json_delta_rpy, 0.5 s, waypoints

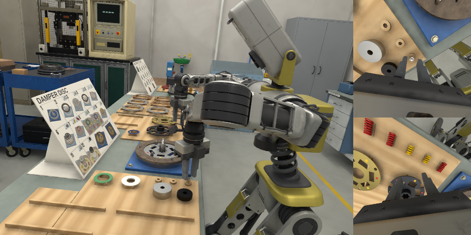R 340 -365 69, 0 0 -100, -57 82 0, 50. L 316 97 39, 0 0 -100, -82 -57 0, 26. Base. Camera 412 813 457, -5 -95 -30, -100 3 8

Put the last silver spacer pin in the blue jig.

{"right": {"position": {"x": 0.2, "y": 0.1, "z": 0.1}, "rotation": {"roll": -0.3, "pitch": 0.0, "yaw": -0.5}}, "left": {"position": {"x": 1.1, "y": -0.2, "z": -13.8}, "rotation": {"roll": -0.1, "pitch": -0.1, "yaw": 0.1}}, "base": {"forward": 0.4, "left": 0.0, "turn_left": 0.0}}
